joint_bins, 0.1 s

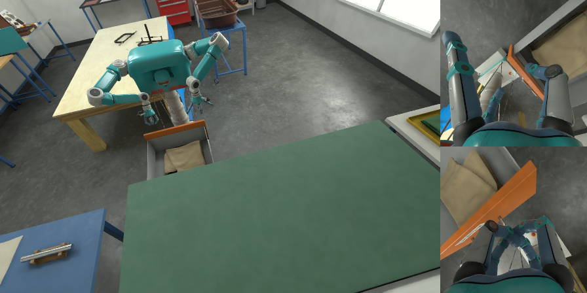R joints 82 46 -102 134 -140 79 111, 364 -151 208, 44 1 -90, -89 -11 -44, 0, tips 0 5 94, 5 0 105, 0 7 106, -4 0 105. L joints 110 59 -115 113 -75 57 73, 427 219 302, 0 0 -100, 99 14 0, 53, tips 0 34 123, 93 0 112, 0 -33 123, -92 0 112. Torso joints 382. Base. Camera 1572 240 1190, -65 4 -76, 20 97 -12

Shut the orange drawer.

122 122 121 125 109 136 135 0 128 128 128 128 128 128 128 128 128 128 128 128 128 128 128 128 128 128 128 108 128 128 128 128 128 128 128 128 128 128 128 128 128 128 128 128
